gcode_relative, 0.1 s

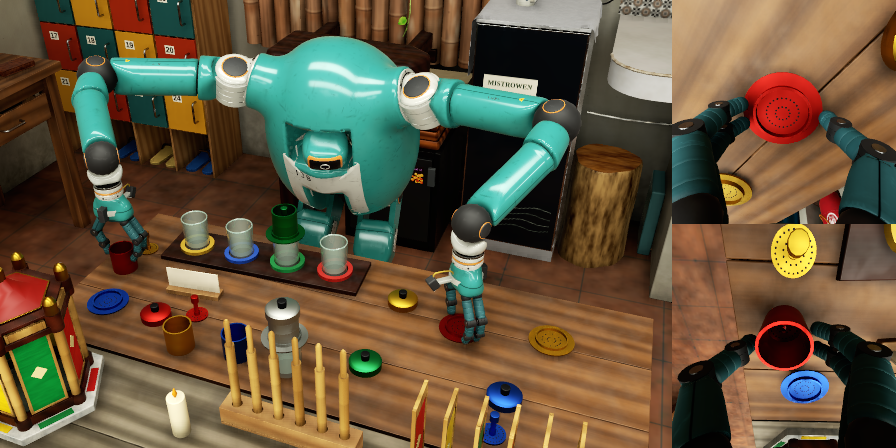R 479 -365 810, 1 0 -100, -3 100 0, 55, tips 0 -36 145, 12 36 146, -12 35 146. L 469 409 780, 2 0 -100, -82 -57 -1, 74, tips 0 46 145, 12 -45 147, -12 -45 146. Base. Camera 1580 524 1723, -80 -27 -54, -31 95 -2

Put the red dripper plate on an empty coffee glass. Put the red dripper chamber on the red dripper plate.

T1 G91 G1 X0.0 Y0.0 Z0.0 A0.0 B0.0 C0.0 S45.0
T2 G91 G1 X0.0 Y0.0 Z0.0 A0.0 B0.0 C0.0 S73.7
